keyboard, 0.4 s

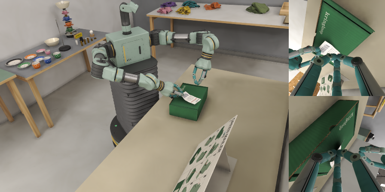R 157 767 1079, 78 58 24, 61 -79 -6, 0, tips 0 -9 147, 6 3 147, -6 5 147. L 265 716 1118, -29 93 -22, 78 36 52, 0, tips 0 8 147, 6 -4 147, -7 -4 147. Base. Camera 878, -5 58 82, 100 8 0

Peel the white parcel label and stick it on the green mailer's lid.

R> d19 r33 s10 k2 l5
